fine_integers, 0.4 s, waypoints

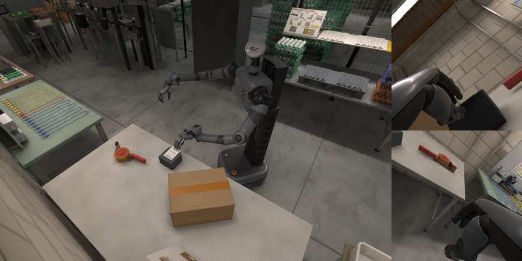R 670 -351 134, 1 0 -100, 93 38 0, 47, tips 17 15 123, 26 79 125, 6 78 125, -15 78 121. L 670 193 82, 66 57 -49, -39 -31 -87, 13, tips 17 -31 123, 25 -61 125, 6 -59 125, -14 -58 121. Base. Camera 744 1184 1154, -16 -71 -68, -97 25 -4
67050,-35136,13365,17463,26042,22,4679,1713,1521,12327,2642,7852,12488,560,7849,12470,-1540,7842,12102,66966,19309,8197,-19245,9091,-5074,1268,1710,-3080,12335,2474,-6069,12463,560,-5928,12463,-1357,-5826,12131,0,0,0

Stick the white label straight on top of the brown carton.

67053,-35132,13365,17463,26041,19,4689,1724,1610,12280,2685,7849,12488,560,7842,12425,-1527,7896,12102,66974,19296,8201,-19245,9089,-5078,0,1713,-3724,12336,2447,-5283,12470,560,-5123,12469,-1257,-5226,12131,-28,0,-3
